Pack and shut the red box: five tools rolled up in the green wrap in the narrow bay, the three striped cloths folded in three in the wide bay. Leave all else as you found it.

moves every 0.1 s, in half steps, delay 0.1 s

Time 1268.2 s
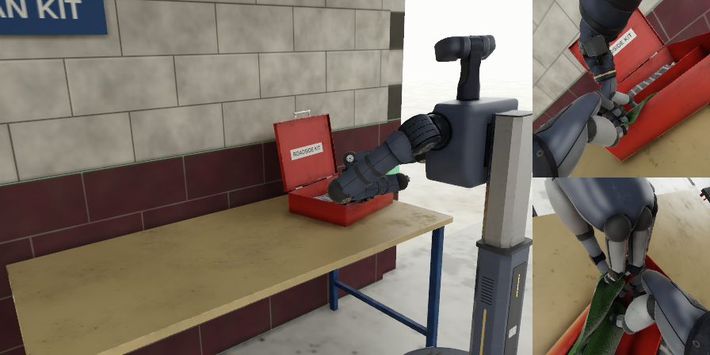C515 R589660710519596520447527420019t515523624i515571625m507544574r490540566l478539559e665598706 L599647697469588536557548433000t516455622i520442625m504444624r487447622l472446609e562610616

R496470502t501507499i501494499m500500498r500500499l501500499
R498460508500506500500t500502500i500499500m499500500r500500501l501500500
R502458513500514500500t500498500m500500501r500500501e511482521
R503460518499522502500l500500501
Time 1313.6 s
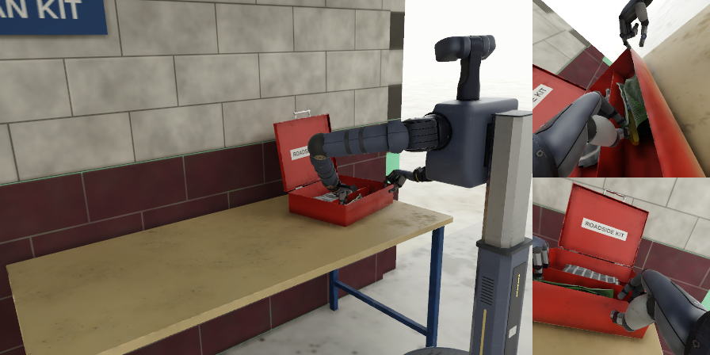C515 R638646739438577517455448573013t515527625i515567625m506543574r490541566l479539559e756606700 L581657717504595532445529422000t515463625i517448626m507455563r490457556l478458551e545570623

hold
hold
hold
hold
R507492504501496498500 L501500498498500499500
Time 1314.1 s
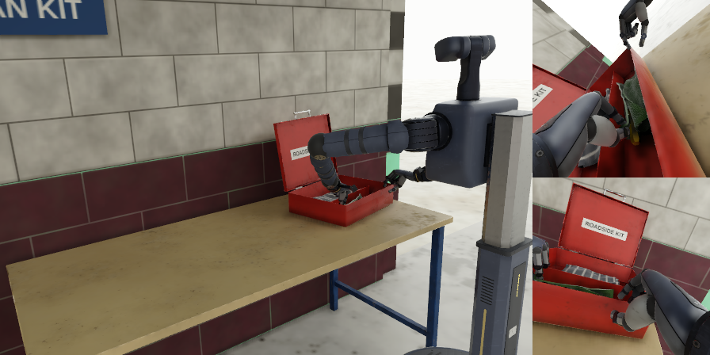C515 R638646739438577517455448573013t515527625i515567625m506543574r490541566l479539559e756606700 L581657717504595532445529422000t515463625i517448626m507455563r490457556l478458551e545570623

R516484507500494496500 L502502497
R521478512498490492500 L503502495499500497500
R520474514497488489500 L506504494498500496500
R509472517502484489500 L504504493498502496500
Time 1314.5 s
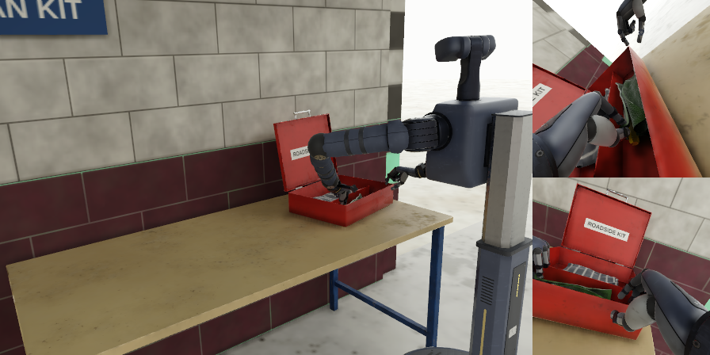C515 R641642741441580513449451570013t515527625i515567625m506543574r490541566l479539559e759600703 L581657716505595531445529421000t515463625i517448626m507455563r490457556l478458551e545570623

R494474515505480487500 L504504493498502496500
R481476517508478486500 L504504493
R478476517508478486500 L506504494498502496500
R476476516508478486500 L506504494
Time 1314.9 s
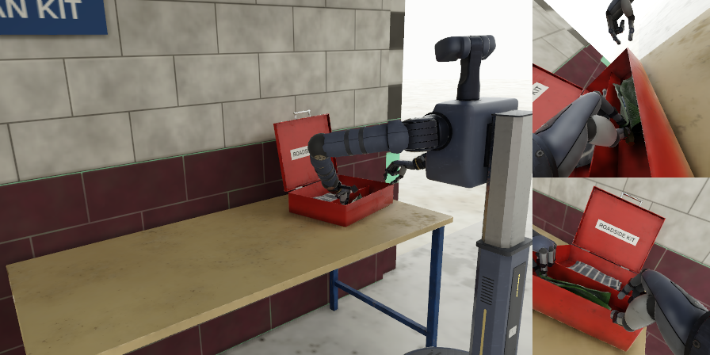C515 R640637745447585508434454559013t515527625i515567625m506543574r490541566l479539559e758588711 L583658715508595529445528421000t515462625i517447626m507455563r490457556l478458551e546571623

R475480518508478486500 L505504496498500496500
R470490515512478488500 L506504494498500496500
R467502516513478489500 L503504495498502496500
R464512514512478491500 L503504495
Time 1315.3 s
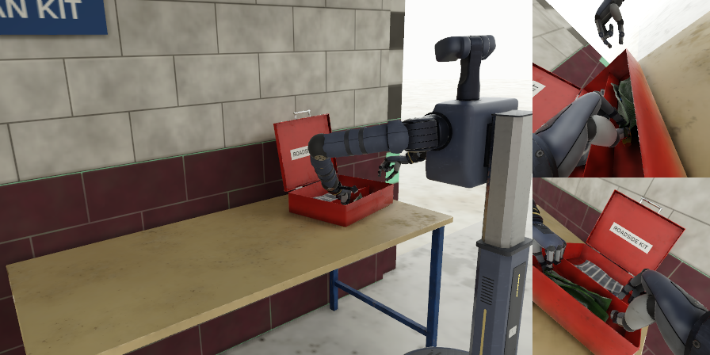C515 R634634748455589507421457544013t515527625i515567625m506543574r490541566l479539559e751578720 L584659714511596527445529421000t515462625i517447626m507455563r490457556l478458551e546571623

R463514515514480492500 L502504497498502499500
R463518515515480490500 L505504496
R464518514515480490500 L504502498499500497500
R464516514515480490500
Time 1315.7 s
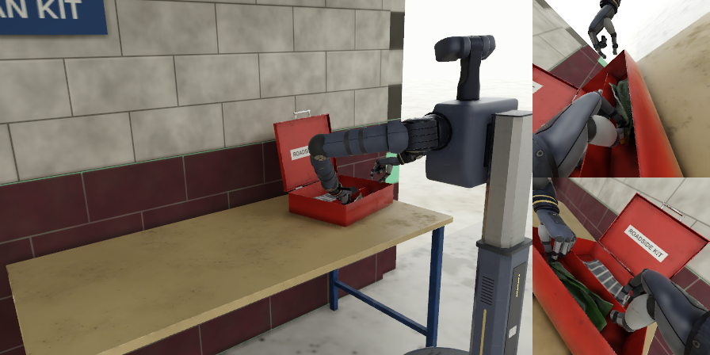C515 R626638752460591509413459526013t515527625i515567625m506543574r490541566l479539559e740573727 L584660713512596526445528422000t515462625i517447626m507455563r490457556l478458551e546571624

R464518514515480490500 L499500497500500500500
R464520514514480492500
R468524511514482492500
R474530508510486494500
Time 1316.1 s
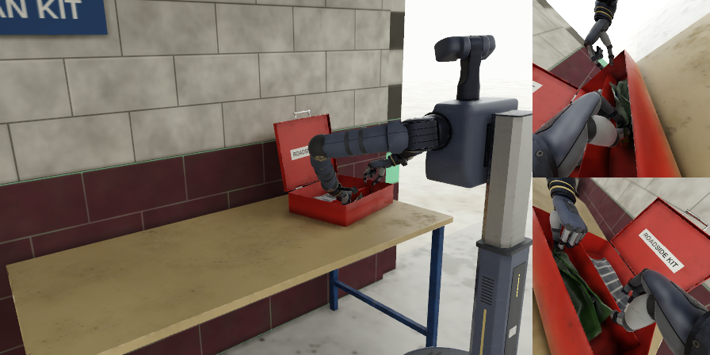C515 R619642755464592514408463508013t515527625i515567625m506543574r490541566l479539559e726567732 L584660713512596526445529421000t515462625i517447626m507455563r490457556l478458551e546572624

R481534505509490496500
R485534505508494498500
R486530503507496500500
R489524503505496499500
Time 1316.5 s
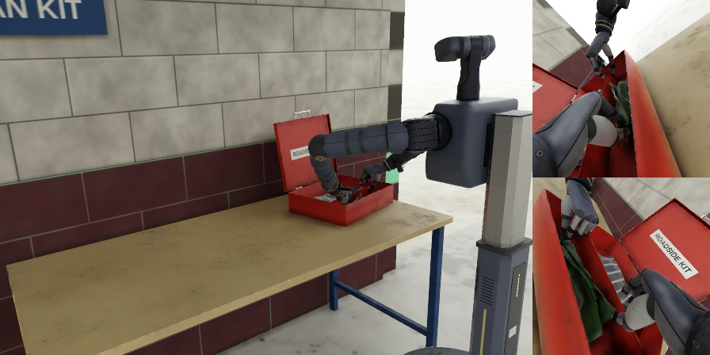C515 R615650757466592517406465499013t515527625i515567625m506543574r490541566l479539559e718569732 L584660713512596526445529421000t515462625i517447626m507455563r490457556l478458551e546571624

R493516500
R497508501
hold
hold
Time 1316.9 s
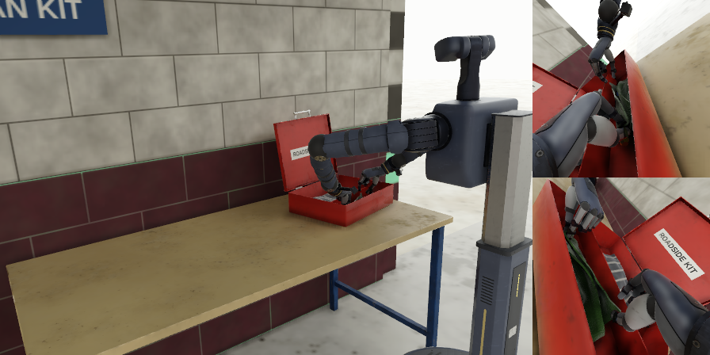C515 R613653757466592518406466497013t515527625i515567625m506543574r490541566l479539559e715572732 L584660713512596526445529421000t515462625i517447626m507455563r490457556l478458551e546571624

hold
L497496501502500504500
L492492505505498508500
L490490508507496509500
L488488509507496511500
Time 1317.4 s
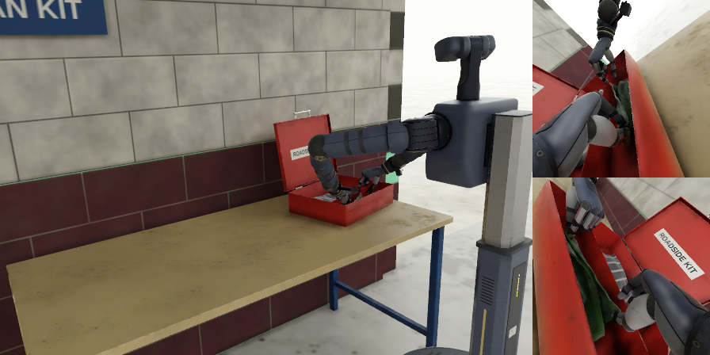C515 R613653757466592518406466497013t515527625i515567625m506543574r490541566l479539559e715572732 L584660713510596528445528422000t515462625i517447626m507455563r490457556l478458551e546571623

L488488509509496512500
L488488512509494512500
L488492512509494512500
L487492511509496512500
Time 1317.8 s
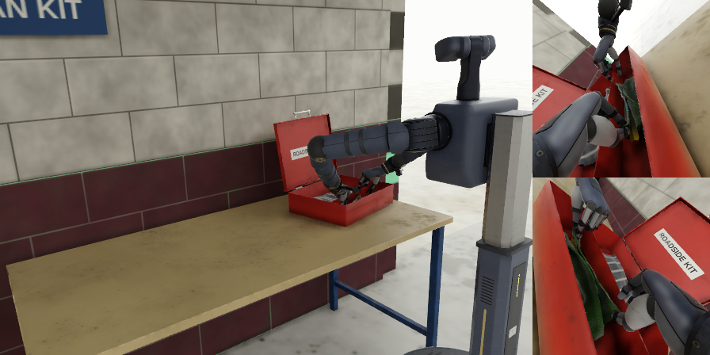C515 R613653757466592518406466497013t515527625i515567625m506543574r490541566l479539559e715572732 L581657716500594534445529421000t515463625i517448626m507455563r490457556l478458551e545572621

L488492512509496512500
L487492513511494513500
L487496513509496512500
L487498513509496512500
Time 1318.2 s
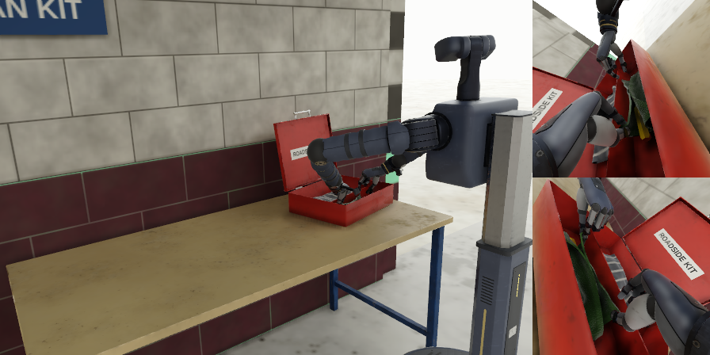C515 R613653757466592518406466497013t515527625i515567625m506543574r490541566l479539559e715572732 L578655719490591540445529421000t515463625i517448626m507455563r490457556l478458551e544575619

L489500514507496511500
L489502510506496510500
L492500509505498508500
L494500506504498505500
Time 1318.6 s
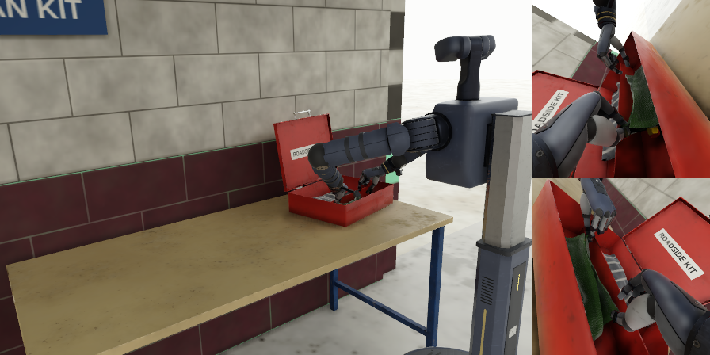C515 R613653757466592518406466497013t515527625i515567625m506543574r490541566l479539559e715572732 L575655722481588545445528421000t515463625i517448626m507455563r490457556l478458551e545579618

hold
L500500500
hold
hold
hold
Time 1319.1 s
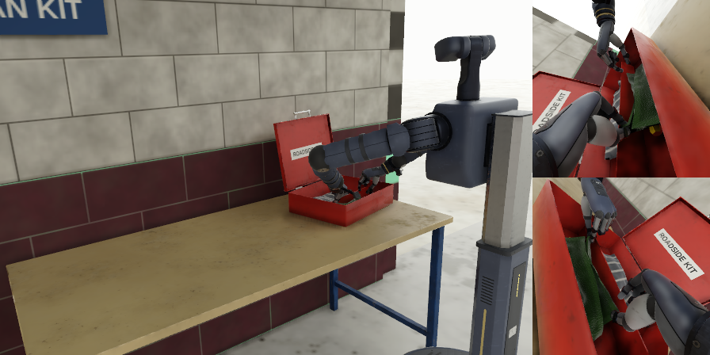C515 R613653757466592518406466497013t515527625i515567625m506543574r490541566l479539559e715572732 L574655723479586546445529421000t515463625i517448626m507455563r490457556l478458551e545580618

R495498492500498500500t500505500i500496500
R490498482
R485498475499500497500t500505500i500495500
R484500472498500496500t500505500i500495500
R482498471498498496500t500505500i501495500
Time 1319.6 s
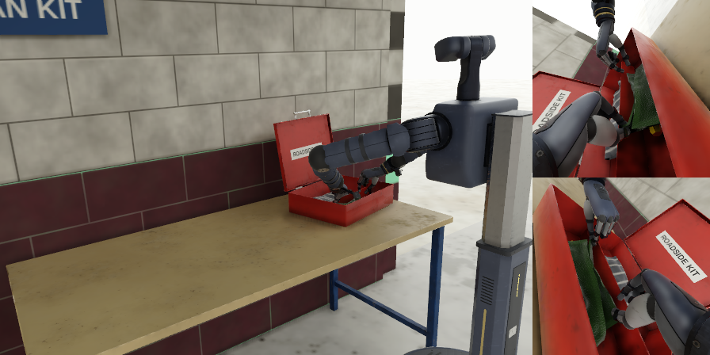C515 R611653754467593518406467497006t515532625i515563625m506543574r490541566l479539559e714572732 L574655723479586546445529421000t515463625i517448626m507455563r490457556l478458551e545580618

R482498471498498496500t500502500
R481498470497500498500t500507498i501493498m500500499r500500499
R481500470497500498500t500501500i500498500m499500500
R483500469498498496500t500505499i500496499m500500499
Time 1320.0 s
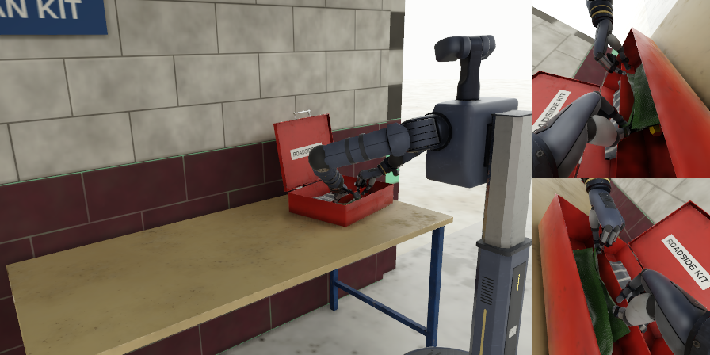C515 R607652747468594516405469497000t515537624i516557625m506543574r490541566l479539559e711571732 L574655723479586546445529421000t515463625i517448626m507455563r490457556l478458551e545580618

R483498469t501509497i501492497m500500497r500500497l500500497
R481498470498500499500t500498500i500501500m500500501r500500501l500499500
R480502472r500500501
R480502472m500500502l500500502
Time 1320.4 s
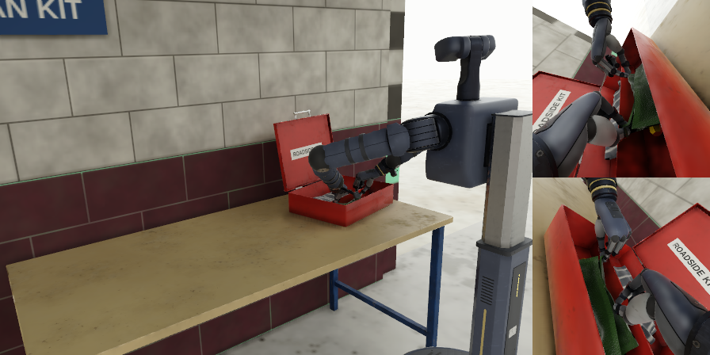C515 R603652741470594514405470496000t515541623i517553624m506543572r490540564l479539558e708572732 L574655723479586546445529421000t515463625i517448626m507455563r490457556l478458551e545580618

R481504470i500502501
R481502470e483510497
R482504471e483508497
R481504473e489514496
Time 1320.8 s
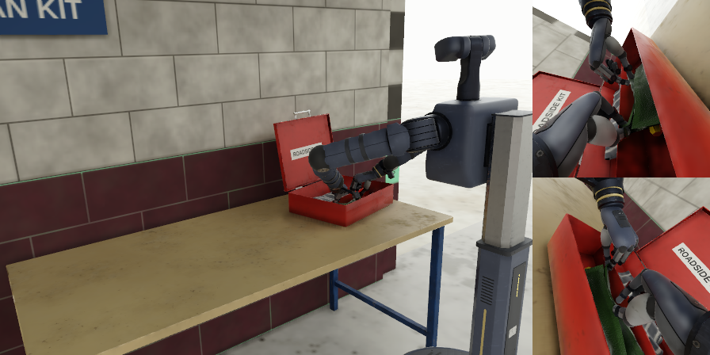C515 R599653735470594514405470497000t515537624i516557625m506543574r490541566l479539560e705574731 L574655723479586546445529421000t515463625i517448626m507455563r490457556l478458551e545580618

R482508475
R487516483
R492526490
R493526496
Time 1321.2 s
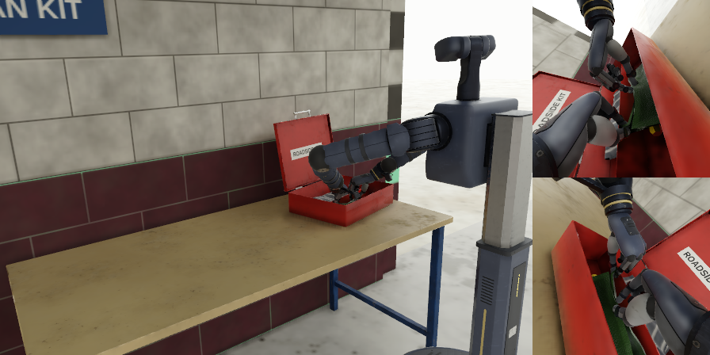C515 R595655730470594514405470497000t515537624i516557626m506543574r490541566l479539560e702578730 L574655723479586546445529421000t515463625i517448626m507455563r490457556l478458551e545580618

R496524500
R496518502
R496512502
R496506502
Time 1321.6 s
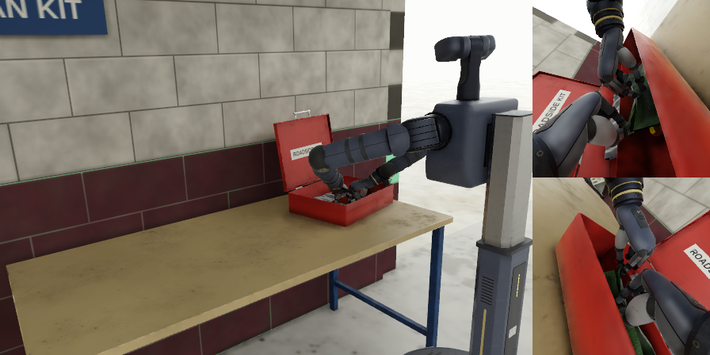C515 R594661729470594514405470497000t515537624i516557626m506543574r490541566l479539560e701583729 L574655723479586546445529421000t515463625i517448626m507455563r490457556l478458551e545580618

hold
hold
Rt500500501
hold
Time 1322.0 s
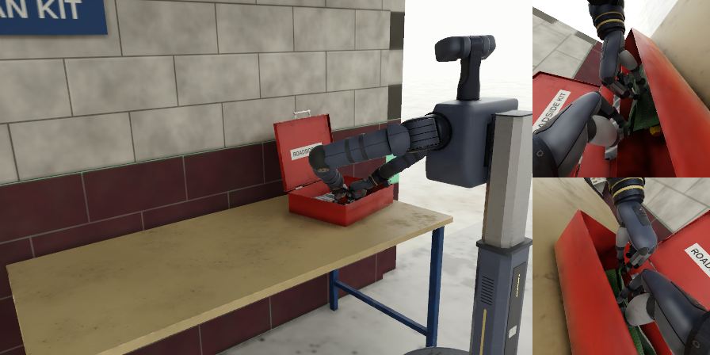C515 R594661730470594514405470497000t515537624i516557626m506543574r490541566l479539560e700583728 L574655723479586546445529422000t515463625i517448626m507455563r490457556l478458551e545580618

hold
R498502503 L501498498
R494502506 L501496498498500499500
R494502506 L499494497
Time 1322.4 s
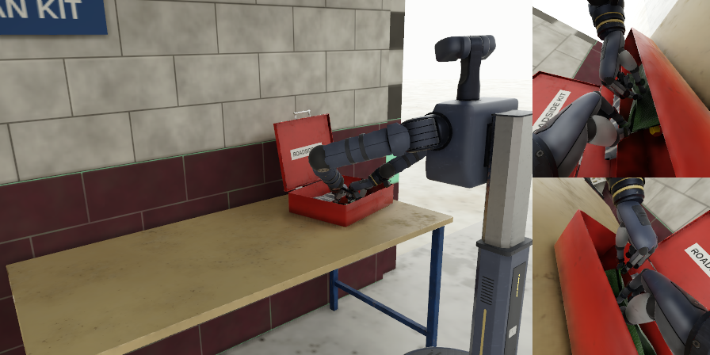C515 R594661730470594514405470497000t515538625i516557626m506543574r490541566l479539560e700583728 L574655723479586546445529422000t515463625i517448626m507455563r490457556l478458551e545580618

R494504506t500498500 L502494497498502496500
R497504505 L503498495498502496500
R498502503 L503500495498502496500
R500502504 L504502493496502495500
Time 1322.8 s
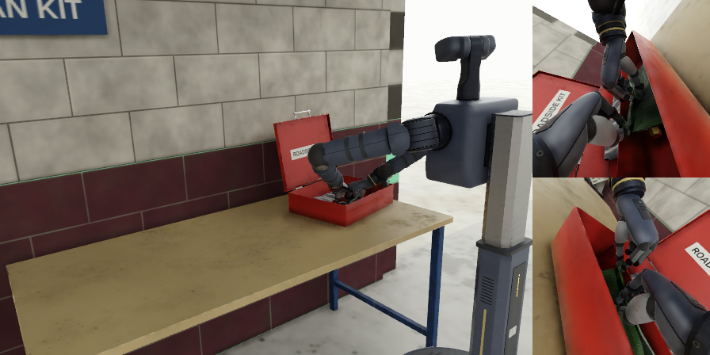C515 R592662731470594514405470497000t515539624i516557625m506543574r490541566l479539560e699583728 L575654722481587545445529421000t515463625i517448626m507455563r490457556l478458551e545578618

Rt500497501i499500500 L504502493496502495500
R501502503 L506502494496502495500
R500502504t500496501 L506502494496502495500
R501502505 L505504496498502496500
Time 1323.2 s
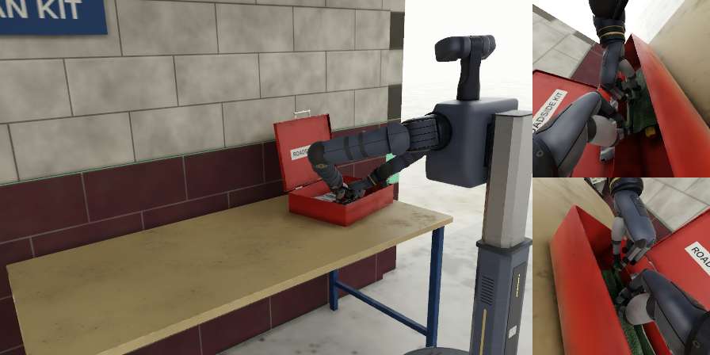C515 R592662732470594514405470497000t515538624i516557625m506543574r490541566l479539560e698583728 L576655720485589543445528421000t515463625i517448626m507455563r490457556l478458551e545576618

R505502508 L502508497499500497500
R507502509 L501508498499500497500
R507502509 L501508498
R507502509 L503508499498500499500
